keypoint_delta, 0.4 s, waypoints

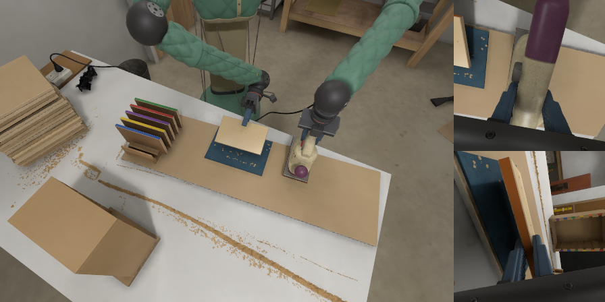R 52 791 578, -33 31 -89, -11 -95 -29, 11. L 265 679 428, 0 100 0, 94 0 -35, 34. Base. Camera 1669, -3 87 49, 100 3 0

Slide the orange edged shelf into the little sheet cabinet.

R409436414486466492490474501 L499495500491500504510500497 B500500500
